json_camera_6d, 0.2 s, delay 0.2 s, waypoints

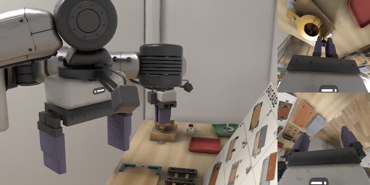R -68 76 517, 0 97 25, -73 17 -66, 94. L 78 86 1247, 0 97 25, 34 24 -91, 15. Base. Camera 473, 0 -97 -25
{"right": {"position": [-0.068, 0.076, 0.517], "rotation": [0.684, 0.185, -0.706, -0.729, 0.174, -0.662], "gripper": 0.094}, "left": {"position": [0.078, 0.086, 1.247], "rotation": [0.941, -0.084, 0.329, 0.340, 0.237, -0.910], "gripper": 0.015}, "base": [0.000, 0.000, 0.000]}

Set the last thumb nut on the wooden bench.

{"right": {"position": [-0.068, 0.076, 0.517], "rotation": [0.684, 0.185, -0.706, -0.729, 0.174, -0.662], "gripper": 0.094}, "left": {"position": [0.074, 0.075, 1.222], "rotation": [0.978, -0.052, 0.200, 0.207, 0.247, -0.947], "gripper": 0.000}, "base": [0.000, 0.000, 0.000]}
